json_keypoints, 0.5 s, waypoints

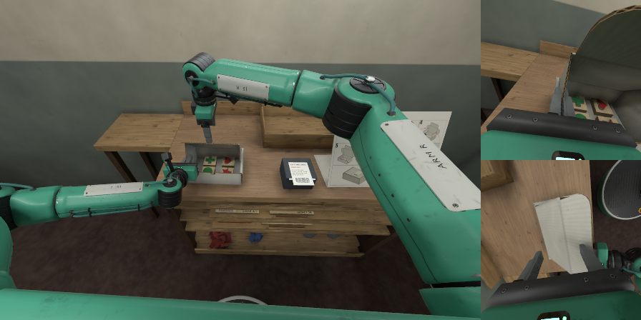R 646 135 233, 10 0 -99, -99 0 -10, 75. L 638 237 102, 97 1 -25, 2 -100 2, 2. Base. Head 3 46. Camera 136 6 618, 69 3 -72, 5 -100 0
{"right": {"points": [633.6, 134.0, 352.2, 693.2, 134.7, 237.7, 598.5, 134.4, 227.9]}, "left": {"points": [521.9, 235.4, 131.2, 638.4, 225.5, 101.8, 638.1, 247.9, 101.4]}, "base": [0.0, 0.0, 0.000], "head": [0.050, 0.798]}

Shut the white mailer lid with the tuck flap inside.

{"right": {"points": [629.5, 133.7, 296.8, 679.5, 133.9, 177.8, 584.2, 133.8, 175.8]}, "left": {"points": [522.3, 235.6, 130.7, 638.5, 226.8, 100.2, 638.1, 247.1, 99.8]}, "base": [0.0, 0.1, 0.000]}
